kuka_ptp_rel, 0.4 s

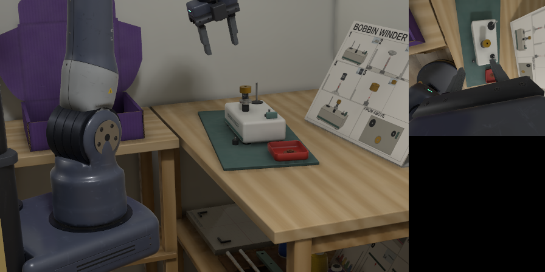R joints -14 14 80 0 68 123, 507 110 1053, 30 7 -95, 90 -34 27, 60. Torso joints 400. Base. Camera -562 -1095 1337, 61 73 -30, 76 -65 -2

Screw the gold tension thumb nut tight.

END
